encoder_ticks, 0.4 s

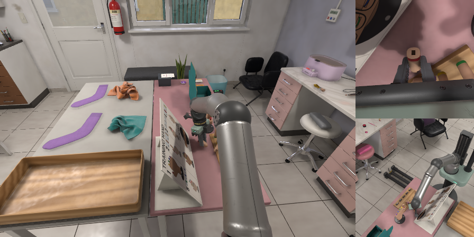R joints 8 56 13 69 -22 70 -38, 649 -55 34, -20 -18 -96, 74 -67 -3, 21. Torso joints 479. Camera 18 142 704, 78 -7 -62, -9 -100 0
2142,2681,2193,2830,1798,2842,1615,21,479

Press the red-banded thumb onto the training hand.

2127,2722,2142,2754,1906,2980,1866,0,479
